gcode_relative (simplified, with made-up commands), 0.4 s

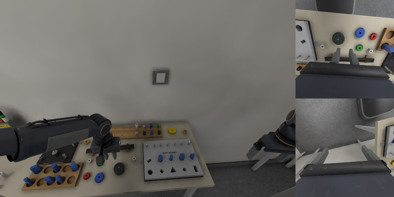R 268 -527 153, 0 0 -100, 19 98 0, 110. L 361 137 99, 0 -1 -100, 3 100 -1, 28. Base. Camera 58 -9 658, 79 -7 -60, -9 -100 0

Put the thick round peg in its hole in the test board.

T1 G91 G1 X0.1 Y0.3 Z0.1
T2 G91 G1 X2.1 Y106.8 Z0.3
